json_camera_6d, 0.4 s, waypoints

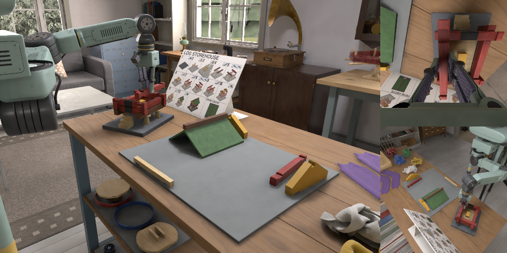R -167 -152 1182, 0 93 37, -90 -16 42, 19. Base. Camera 1253, 0 -93 -37
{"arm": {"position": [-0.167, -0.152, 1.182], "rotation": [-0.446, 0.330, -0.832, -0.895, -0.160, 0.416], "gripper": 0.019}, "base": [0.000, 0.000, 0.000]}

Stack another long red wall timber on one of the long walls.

{"arm": {"position": [-0.168, -0.148, 1.186], "rotation": [-0.449, 0.328, -0.831, -0.894, -0.160, 0.419], "gripper": 0.009}, "base": [0.000, 0.000, 0.000]}
